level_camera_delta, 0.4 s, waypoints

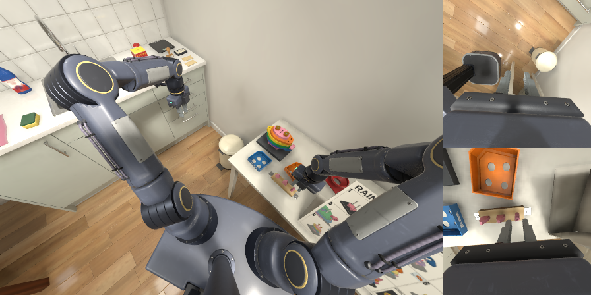R 346 667 209, 0 100 0, 64 0 -77, 23. L -189 529 539, 0 100 0, 37 0 93, 29. Base. Camera 749, 0 85 53, 100 0 0

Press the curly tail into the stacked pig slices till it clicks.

R500538499500499500500 L500500500 B500500500
